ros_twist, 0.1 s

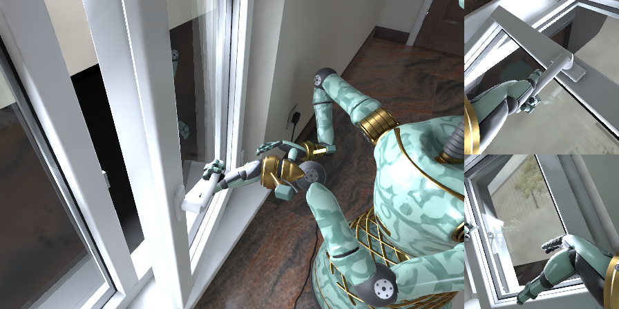R 318 -259 453, 79 58 -19, 60 -70 38, 81, tips 13 -10 103, 18 89 104, 3 90 105. L 549 -94 667, 76 -39 52, -46 24 86, 0, tips 54 -84 62, 19 -42 62, 4 -42 57. Camera 621 328 1065, -21 -71 -67, -97 25 4

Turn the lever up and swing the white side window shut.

right_twist: {linear: {x: 0.000, y: 0.000, z: 0.000}, angular: {x: 0.00, y: 0.00, z: 0.00}}
right_gripper: {position: 0.081}
right_thumb: {thumb_x: 0.000, thumb_y: 0.000, thumb_z: 0.000}
right_index: {index_x: 0.000, index_y: 0.000, index_z: 0.000}
right_middle: {middle_x: 0.000, middle_y: 0.000, middle_z: 0.000}
left_twist: {linear: {x: 0.100, y: -0.067, z: -0.014}, angular: {x: 0.08, y: -0.05, z: -0.31}}
left_gripper: {position: 0.000}
left_thumb: {thumb_x: 0.000, thumb_y: 0.000, thumb_z: 0.000}
left_index: {index_x: 0.000, index_y: 0.000, index_z: 0.000}
left_middle: {middle_x: 0.000, middle_y: 0.000, middle_z: 0.000}
